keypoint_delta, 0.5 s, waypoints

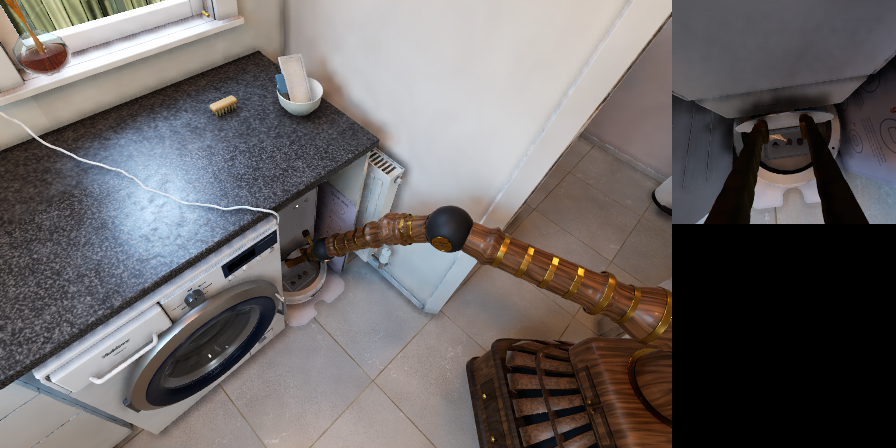R -49 1496 884, -35 86 37, 72 0 69, 64. Camera 1712, 7 81 59, 100 -9 0

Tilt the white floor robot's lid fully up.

R495500502499499501498499501
